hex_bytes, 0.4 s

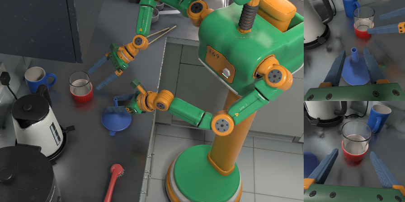R -170 1177 1011, -76 55 -35, -43 -1 90, 80. L -87 1154 875, -75 56 34, 42 0 91, 44. Camera 2071, 3 79 61, 100 -4 0

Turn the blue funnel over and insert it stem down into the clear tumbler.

8058028017FB8107F58007FD801800800800800F79
